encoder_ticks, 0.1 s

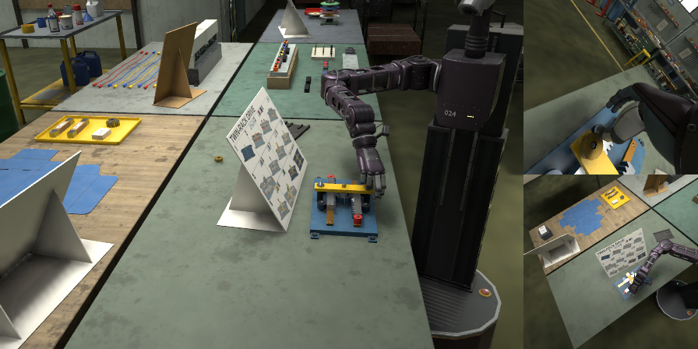R joints 89 44 -90 89 88 -52 2, 578 -114 86, 0 0 -100, 72 69 0, 35, tips 14 18 104, 19 66 105, 5 65 105, -8 33 56, -18 32 50. Torso joints 645. Base. Camera 1708 244 739, -75 -47 -46, -53 85 -2
3057,2548,1023,3065,3046,1455,2073,35,14,18,104,19,66,105,5,65,105,-8,33,56,-18,32,50,645,0,0,2048

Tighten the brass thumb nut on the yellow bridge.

3055,2581,1025,3077,3061,1456,2045,39,10,14,104,19,66,105,5,65,105,-8,34,55,-17,32,50,644,0,0,2048
